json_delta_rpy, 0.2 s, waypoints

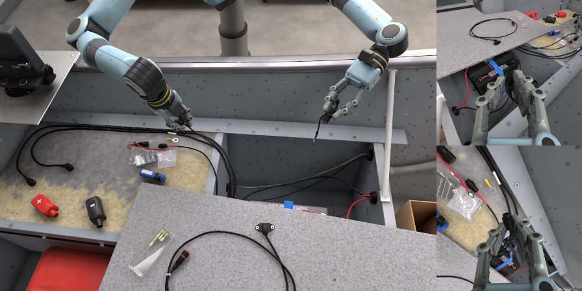R 384 -471 98, 0 24 -97, -26 94 23, 8. L 649 -171 150, 7 -89 -45, -100 -8 0, 14. Camera 928 -654 792, -50 26 -83, 59 80 -11

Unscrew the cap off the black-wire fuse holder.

{"right": {"position": {"x": -28.1, "y": -12.0, "z": -29.5}, "rotation": {"roll": -6.0, "pitch": -0.4, "yaw": 15.0}, "grip": 0.00}, "left": {"position": {"x": 0.2, "y": 0.3, "z": -0.9}, "rotation": {"roll": 0.1, "pitch": 0.1, "yaw": 0.1}, "grip": 0.00}}
